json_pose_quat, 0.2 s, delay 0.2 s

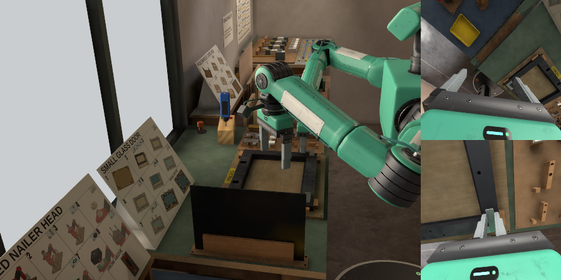R 418 -177 48, 0 0 -100, 1 -100 0, 17. L 462 421 308, -1 0 -100, 56 -83 0, 110. Base. Camera 342 1461 821, 25 -88 -41, -97 -25 -6
{"right": {"position": [0.418, -0.177, 0.048], "rotation": [0.000, -1.000, -0.007, -0.001], "gripper": 0.017}, "left": {"position": [0.462, 0.421, 0.308], "rotation": [0.000, 0.957, 0.291, -0.004], "gripper": 0.110}, "base": [0.000, 0.000, 0.000]}

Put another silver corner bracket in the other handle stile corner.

{"right": {"position": [0.419, -0.177, 0.037], "rotation": [0.001, -1.000, -0.009, 0.000], "gripper": 0.000}}
